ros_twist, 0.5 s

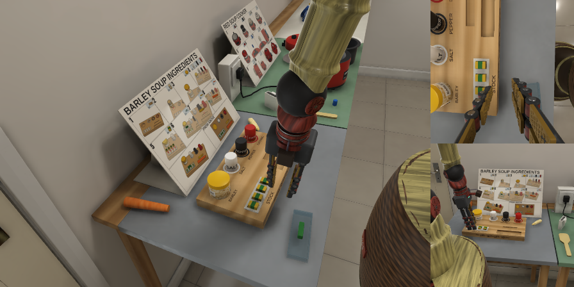R 399 -52 101, 9 -16 -98, -99 6 -10, 35. Camera 343 437 618, 32 -72 -62, -94 -34 -9

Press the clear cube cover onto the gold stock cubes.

twist: {linear: {x: -0.110, y: 0.121, z: -0.020}, angular: {x: 0.13, y: 0.21, z: 0.11}}
gripper: {position: 0.036}
